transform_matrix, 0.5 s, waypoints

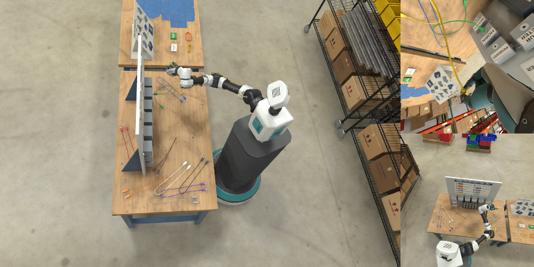R 369 -678 396, -25 -95 -16, 62 -3 -79, 3, tips 14 33 124, 16 58 125, 7 45 63, -10 43 56, -22 42 51. Base. Camera 972 517 1968, -30 -35 -88, -88 45 12
matrix: -0.745 0.617 -0.251 0.369 0.295 -0.032 -0.955 -0.678 -0.598 -0.786 -0.158 0.396; gripper: 0.003; thumb: 0.014 0.033 0.124; index: 0.016 0.058 0.125; middle: 0.007 0.045 0.063; ring: -0.010 0.043 0.056; little: -0.022 0.042 0.051
base: 0.000 0.000 0.000

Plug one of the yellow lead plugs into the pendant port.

matrix: -0.914 0.319 0.251 0.438 -0.119 0.379 -0.918 -0.620 -0.388 -0.869 -0.308 0.301; gripper: 0.001; thumb: 0.015 0.047 0.119; index: 0.018 0.043 0.120; ring: -0.010 0.044 0.055
